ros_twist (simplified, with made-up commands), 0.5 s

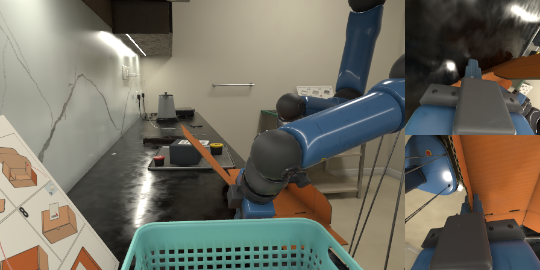R 432 -14 878, 1 0 -100, 100 0 1, 7. L 620 188 885, 6 -61 -79, -5 -79 61, 0. Base. Camera 763 712 1167, -12 -98 -18, -99 12 -1

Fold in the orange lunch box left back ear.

right_twist: {linear: {x: 0.000, y: -0.001, z: 0.000}, angular: {x: -0.01, y: 0.01, z: 0.00}}
right_gripper: {position: 0.000}
left_twist: {linear: {x: -0.117, y: 0.008, z: 0.028}, angular: {x: 0.24, y: -0.13, z: 0.11}}
left_gripper: {position: 0.000}
cmd_vel: {linear: {x: 0.000, y: 0.000}, angular: {z: 0.000}}
